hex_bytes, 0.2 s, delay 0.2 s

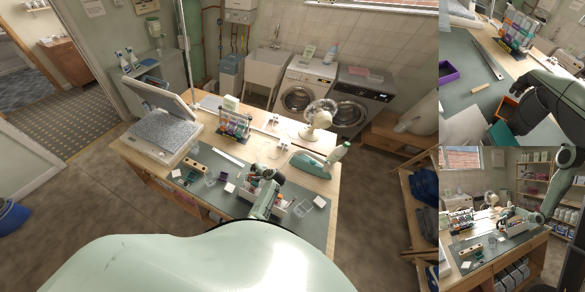R 225 905 480, -17 99 1, 6 0 100, 78, tips 19 8 149, 30 105 150, 8 105 150, -14 49 80. Base. Camera 944, 0 78 63, 100 0 0

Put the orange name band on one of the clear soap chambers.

8008008008008008005F27FF82F8007FF7D38008007C8806800800800800800800
